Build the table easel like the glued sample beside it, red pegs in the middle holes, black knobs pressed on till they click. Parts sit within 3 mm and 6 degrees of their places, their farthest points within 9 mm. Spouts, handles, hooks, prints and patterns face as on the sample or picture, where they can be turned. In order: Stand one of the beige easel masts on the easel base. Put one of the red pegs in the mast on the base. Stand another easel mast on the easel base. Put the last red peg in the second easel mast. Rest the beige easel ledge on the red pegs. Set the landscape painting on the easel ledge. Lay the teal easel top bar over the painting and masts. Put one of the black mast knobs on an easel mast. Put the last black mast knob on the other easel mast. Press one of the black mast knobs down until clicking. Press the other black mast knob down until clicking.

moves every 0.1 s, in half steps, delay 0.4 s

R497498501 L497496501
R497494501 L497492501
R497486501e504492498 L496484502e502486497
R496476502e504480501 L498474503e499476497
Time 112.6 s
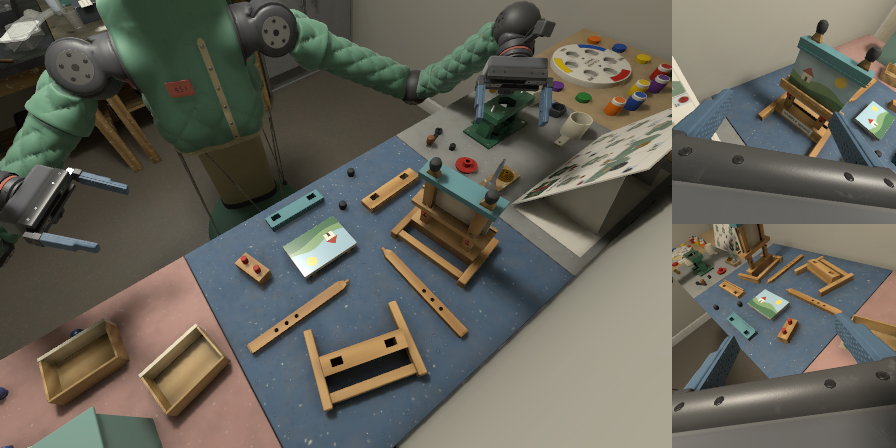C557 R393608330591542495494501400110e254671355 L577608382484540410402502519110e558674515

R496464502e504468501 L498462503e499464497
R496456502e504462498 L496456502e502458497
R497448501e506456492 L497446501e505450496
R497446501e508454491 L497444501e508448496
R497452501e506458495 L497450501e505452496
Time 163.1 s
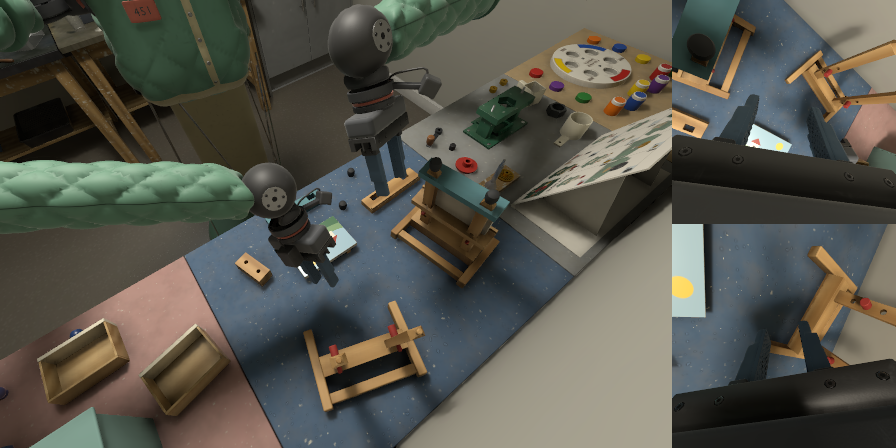C557 R481643314536587467579453461034e345553312 L514603342524587457448474419066e575568463

L510526570502476518500e506498569
L511528566504476519500
L511532566504478519500
L512536567502476521500
L514536568502476521500
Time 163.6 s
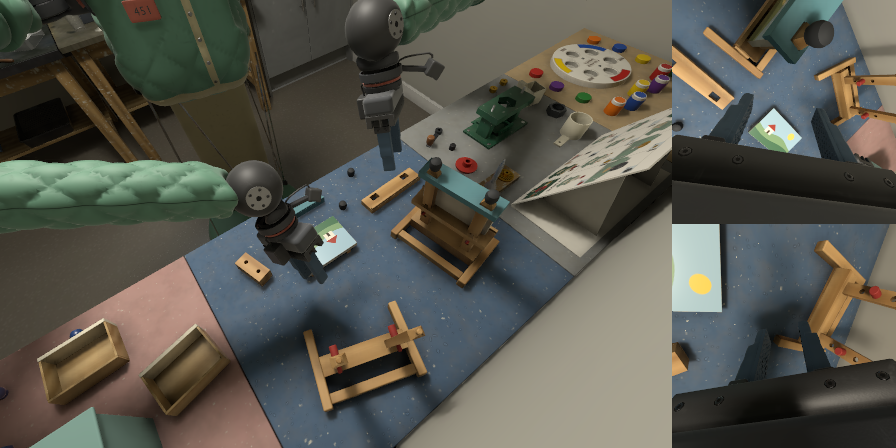C557 R477642315536588470577454456034e339553311 L517610362518591464474469409068e578570483

L515540566502476521500
L515538559502478521500
L516540557502478521500
L519544557503476524500
L520546552503478524500
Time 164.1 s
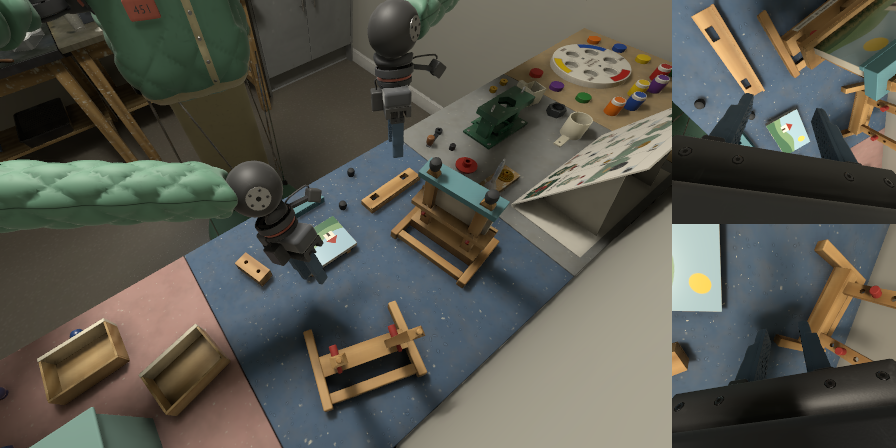C557 R477642315536588470577454456034e339553311 L521620380508595469501469405068e578568506

L523548552503478524500
L525550549505476525500
L527552543505478525500
L525550534505480525500
L531552526505480528500
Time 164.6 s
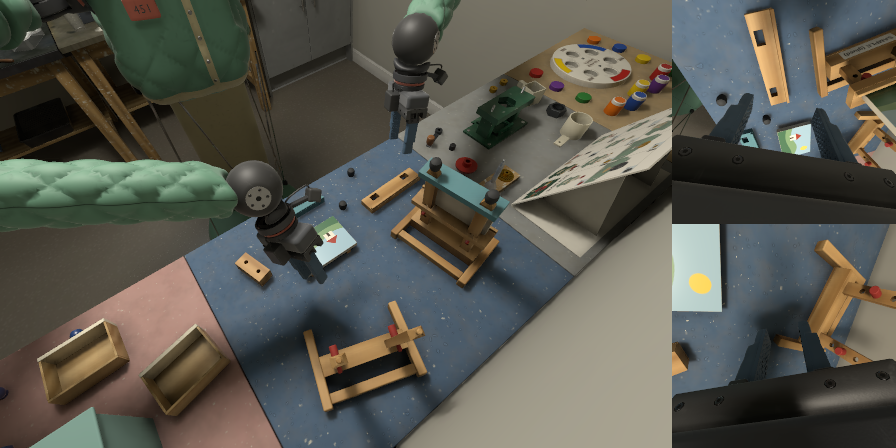C557 R477642315536588470577454456034e339553311 L527633395493596471528474408068e574563527

L534554518505480528500
L530546509506480523500
L528538502505484521500
R496496502 L520526499503490514500
L512514496502494508500
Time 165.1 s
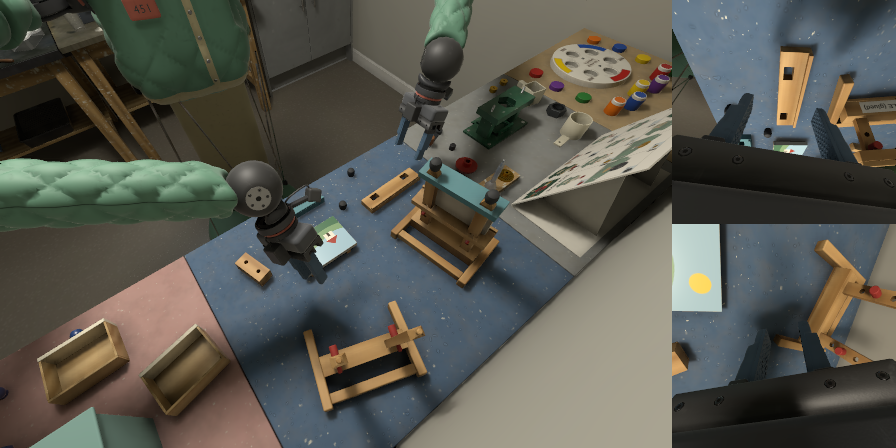C557 R477642315536588470577454456034e339553311 L535648405475593472552489415068e570558538

L504504498502496504500
hold
hold
L496500499
L495506497
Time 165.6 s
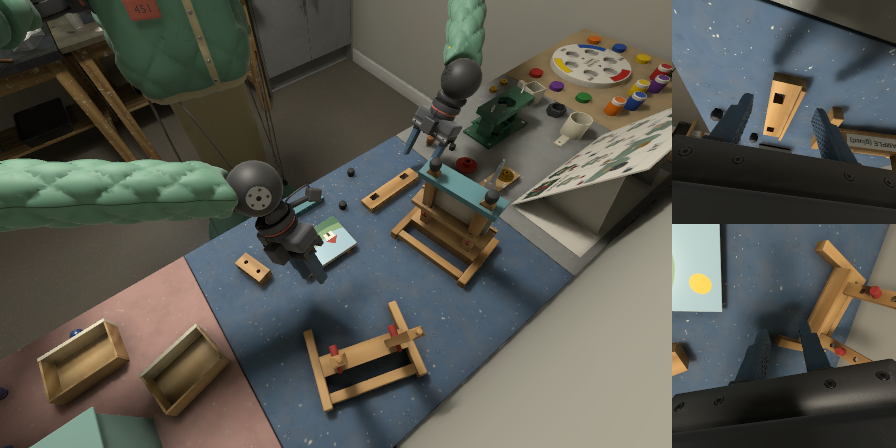C557 R477642315536588470577454456034e339553311 L542657405464589472562500421068e571559537

L493518495498500499500
L492526494
L490530493
L488532492
L492528494
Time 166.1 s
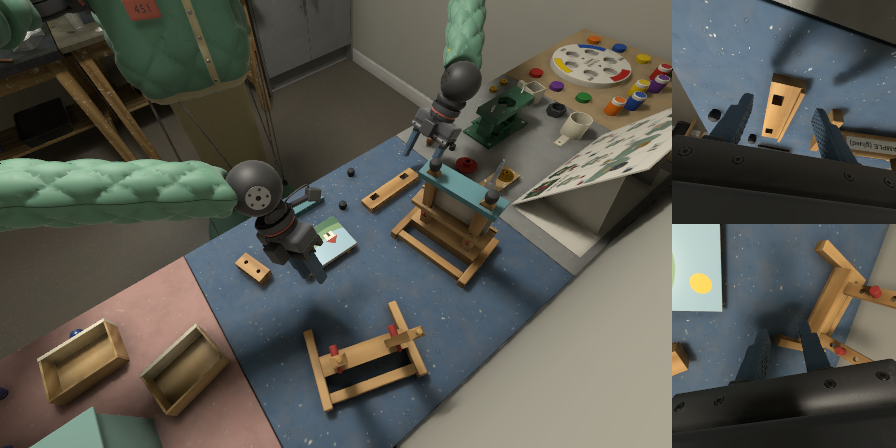C557 R477642315536588470577454456034e339553311 L541659404464589472562501422068e571560536

L492520497
L494510498
L496504499
hold
hold
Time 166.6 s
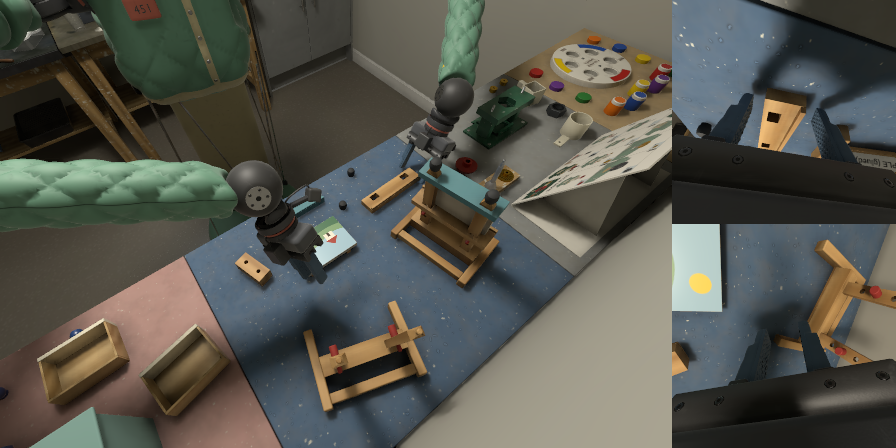C557 R477642315536588470577454456034e339553311 L539668402464589472562500422068e572564532

L497496501500502500460
L497496501500502500460
L497496501498500499460
L497496501498500499460
L496496502500500500490
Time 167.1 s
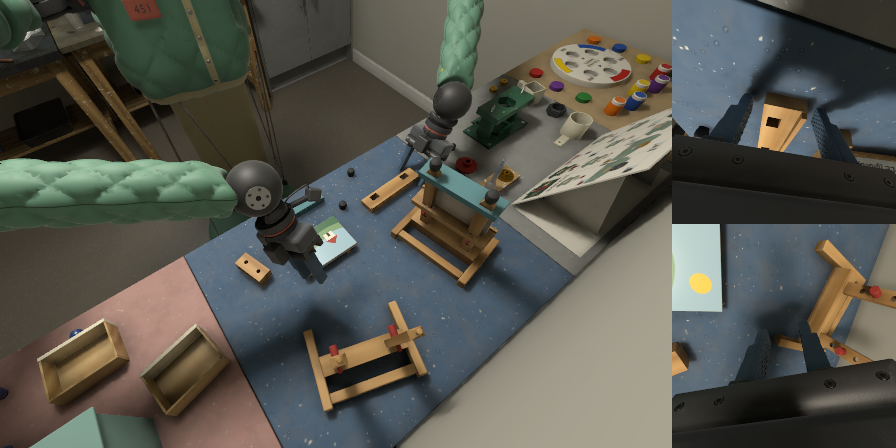C557 R477642315536588470577454456034e339553311 L539669402464589472562500422068e573565531

L497496501500500500490
L499496502500500500490
hold
hold
hold
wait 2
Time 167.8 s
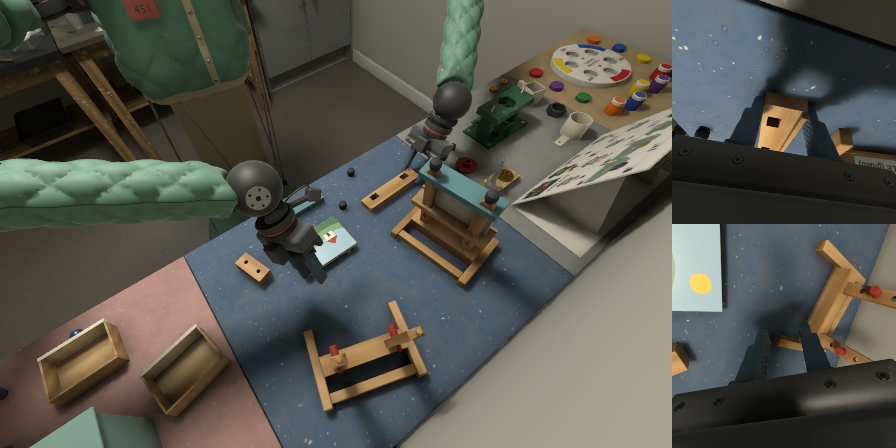C557 R477642315536588470577454456034e339553311 L539669402464589472561500421044e573565531

R498496506502502501500 L497490501
R496494512504504501500 L497480501
R495498521506506499500 L494468501
R495504525508510498500 L492460502499502497500
R495512533513512499500e517516500 L487450501496508492500e501500496
R495520535514512500540 L480444501494516488500e501494503
R498522538516512501540 L471444500491520484500
R499520540518514502540 L465446495491524482500
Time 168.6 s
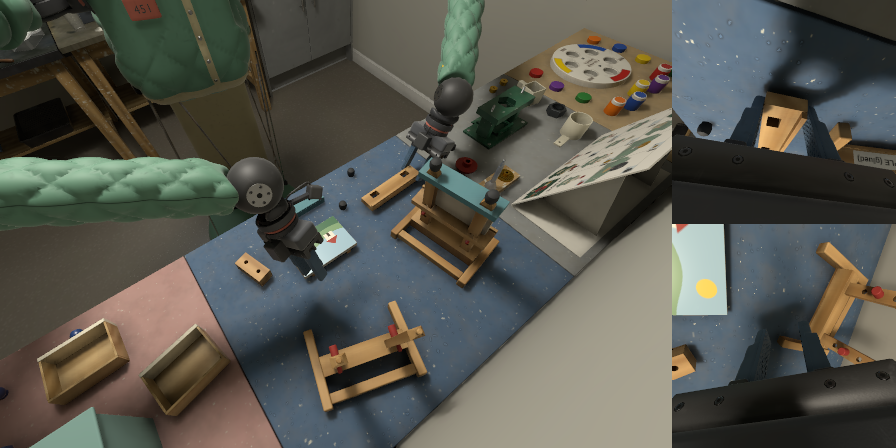C557 R477642318535589471576455453034e339553311 L539665402464589472562500421044e572564532

R499520543519514504540 L461448493489528480500
R501518544519512504539 L462448491490530479500
R501516544521512505500 L466450489494526481500
R501516544523512506500 L466452489495526482500
R502514547524510507500 L467450485494528481500
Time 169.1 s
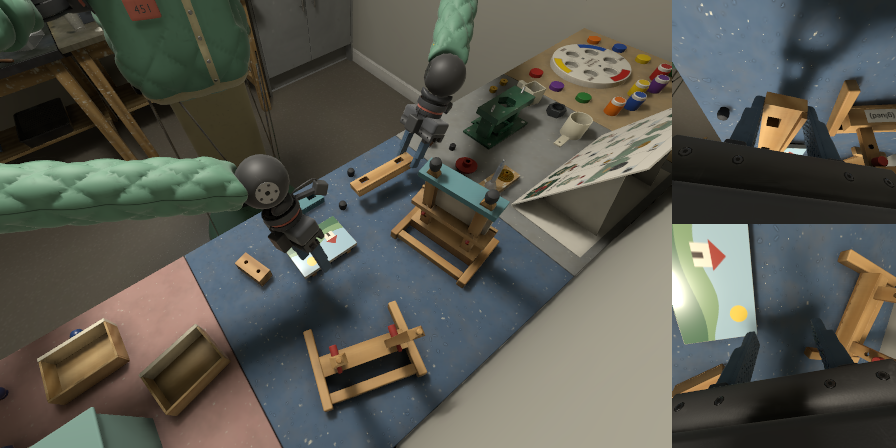C557 R477647327531593480569464438071e342558311 L533652401471592472548488413044e572561535

R500514549528510509500 L466448482494528481500
R499512543526510508500 L466448479496528481500
R501508534520508506500 L467450477496530481500
R499504526515506506500 L471452475495528482500e512512447
R499500519509504504500 L469454474497528483500
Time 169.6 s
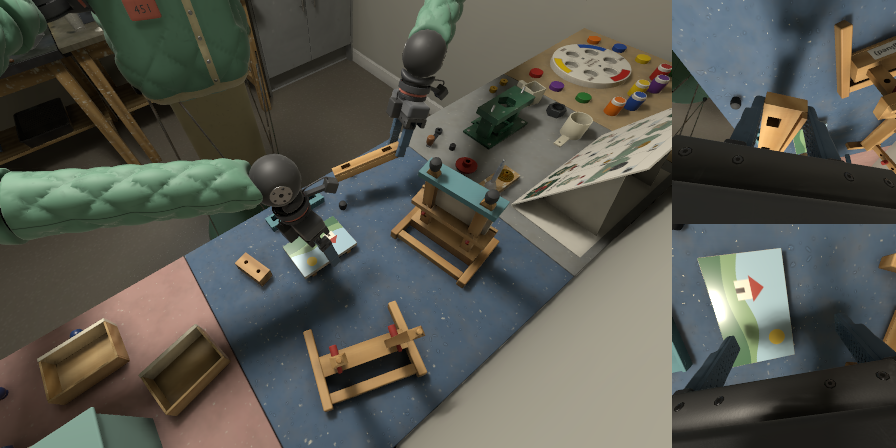C557 R478653339524597497563482425110e346565312 L524639398482594472520475405044e573561531

R498500511503502502500 L470452472500530483500
R498498503502500501500 L470452470501530481500
L471452465501530481500
L472454464501530481500
L474454463502530482500
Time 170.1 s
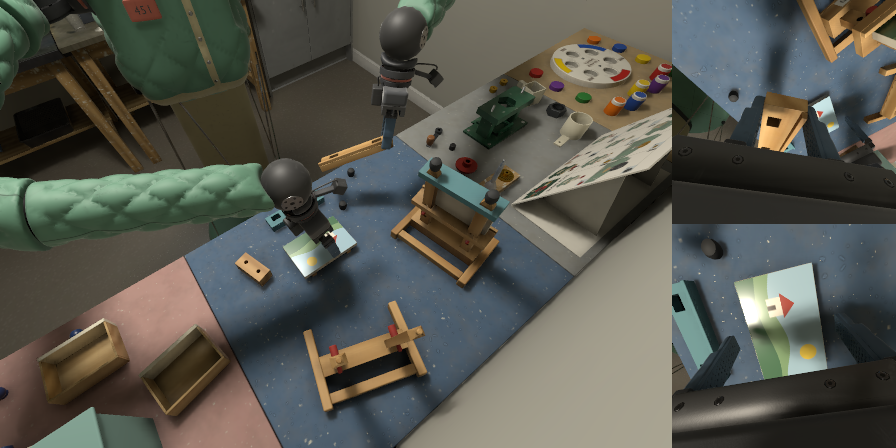C557 R478655348518597513558500419110e348571313 L516626391491596472488471405044e576565520

L474456463504530483500
L476458461503530485500
L477460460503528485500
L477460460505528486500e496494417
L477460455506530485500
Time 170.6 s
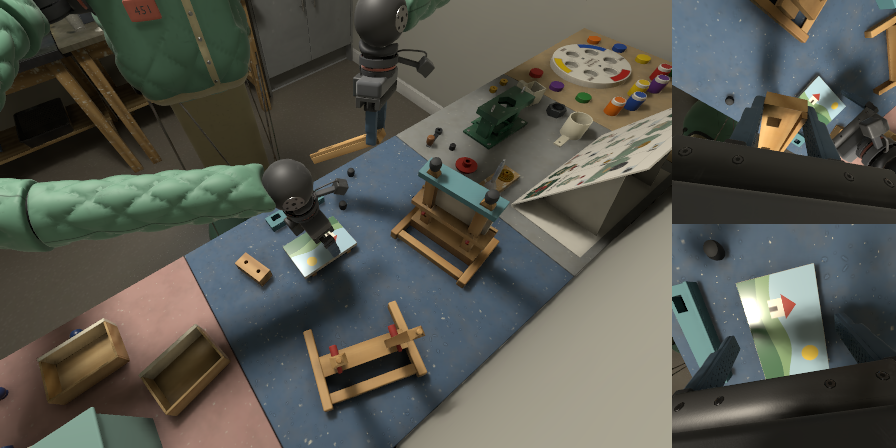C557 R478656348518598513558501419110e349571313 L509614382501597475457478413044e578567500

L478462454506530485500
L479464456507530486500
L480464455507532486500
L480466455509530487500
L488478472506518492500
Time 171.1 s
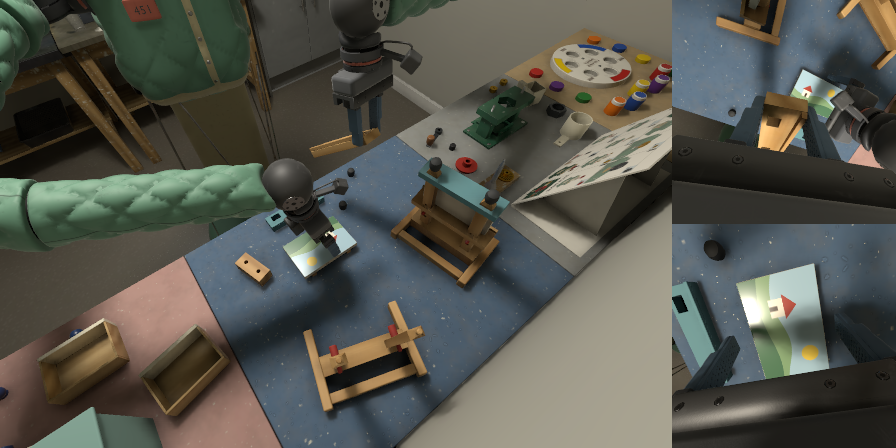C557 R478656348518598513558501419110e349571313 L504604370508597478431489428044e578566478

hold
L498496503
hold
hold
hold
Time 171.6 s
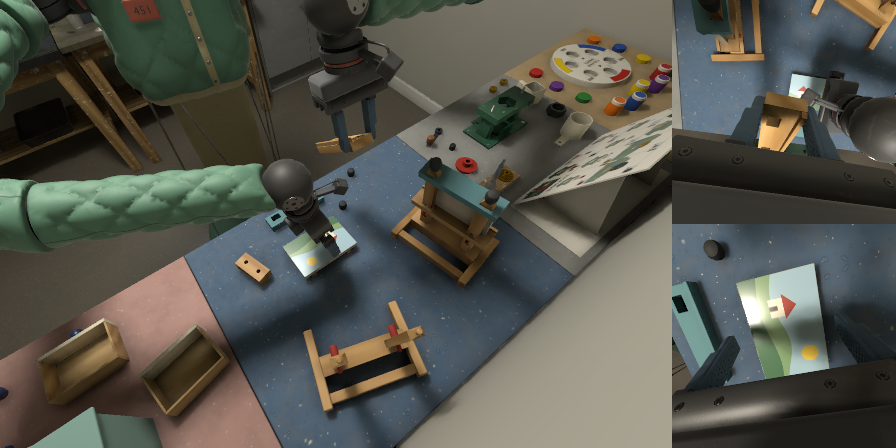C557 R478656348518597513558501419110e349571313 L500596358514597482415503448044e575564460

hold
R497498501 L494496501
hold
L496496502
hold
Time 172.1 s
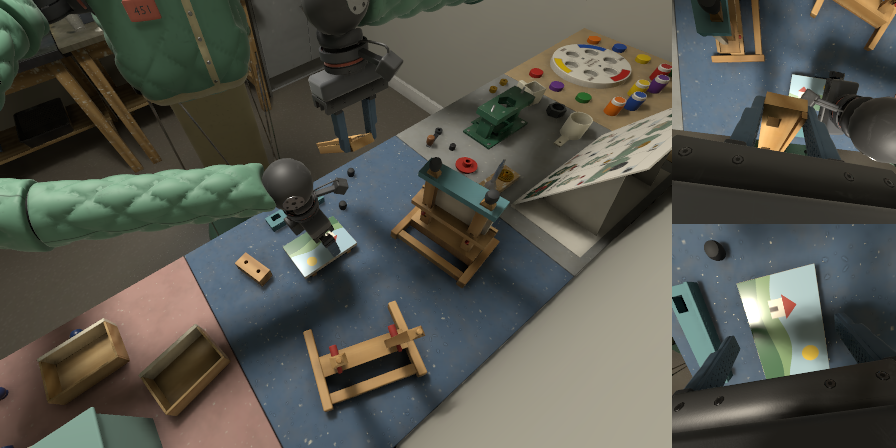C557 R478656348518598513558501419110e349571313 L500596358514597482415503448044e575564460

hold
L491486482503512495500
L486474461510524490500
L480468448511530488500
R496498499 L481470446511530488500
L485470448511530488500e476468433
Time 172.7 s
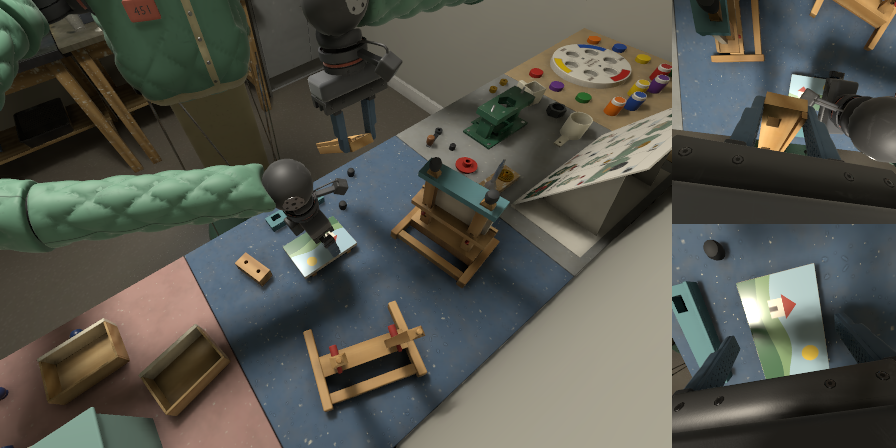C557 R478656348518598513558501419110e349571313 L500596358514597482415503448044e575564459

L484472450512530489500e476448440
L485474451511530491500e474442443
L486476449513530492500e471444444
L487476448513530492500e468456441
L484478445514530490500e463454438
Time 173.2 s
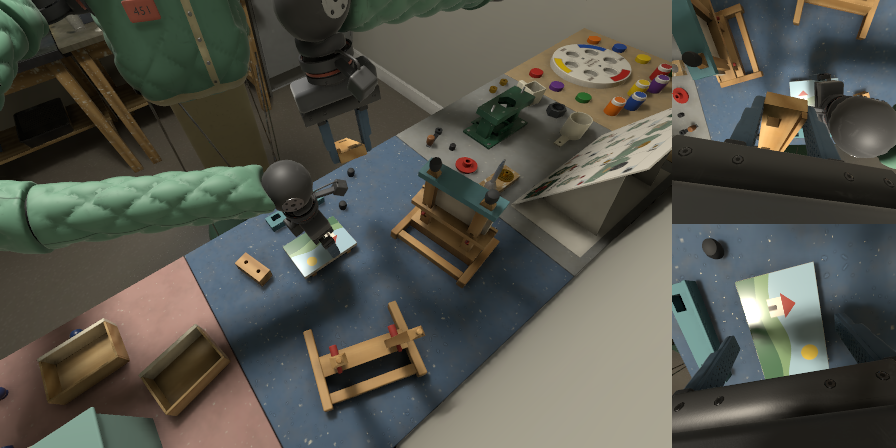C557 R478656348518597513558501419110e349571313 L496590344520597487405516473044e569558442

L485482444516530491500e458450437
L486482442516530494500e459460440
L488482443516530494500e456456443
L489484446516530494500e454458444
L489486446516528494500e453476441
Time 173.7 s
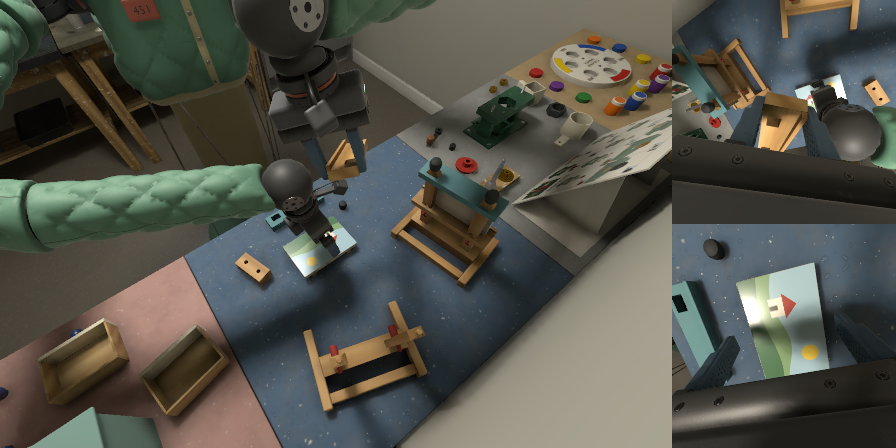C557 R478656348518598513558501419110e349571313 L493584330526596493404526504044e562542427

L487490445516528494500e450476442
L489494446517528497500e446468444
L488494443517528497500e444482440
L488498443518530498500e445500438
L488504443519530496500e436492434
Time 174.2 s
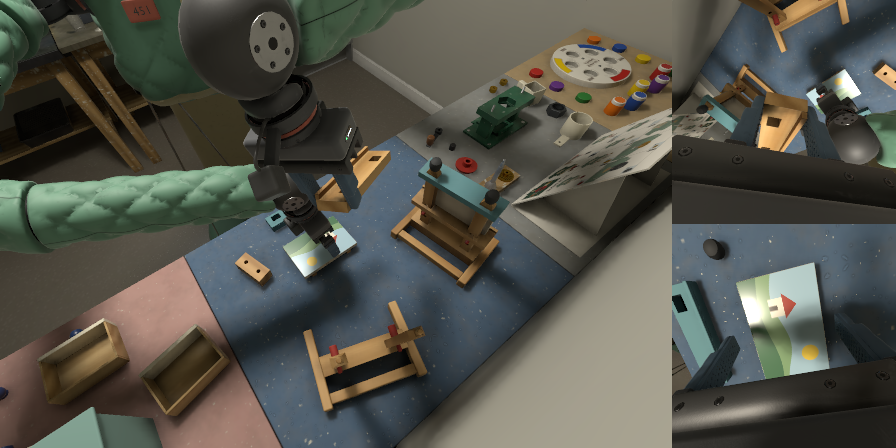C557 R478656348518598513558501419110e349571313 L490581313530595501411528536044e550529414

L490506444519528496500e433484439
L490504447520526499500e434496440
L489510449519528501500
L490518447520528502500
L491522450522528500500
